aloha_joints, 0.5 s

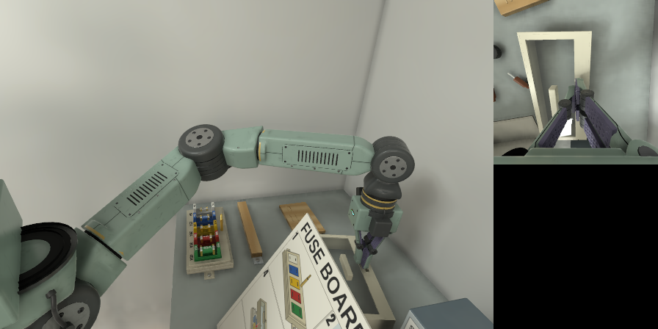R joints -22 112 93 76 68 93 -105, 788 -177 68, 0 0 -100, 77 -63 0, 0. Torso joints 580. Base. Camera 317 -375 524, 52 72 -46, 81 -58 2
[-0.387, 1.955, 1.616, 1.326, 1.189, 1.621, -1.825, 0.00, 0.580, 0.000, 0.000, 0.000]

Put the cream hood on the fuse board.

[-0.391, 1.974, 1.601, 1.320, 1.174, 1.640, -1.822, 0.25, 0.580, 0.000, 0.000, 0.000]
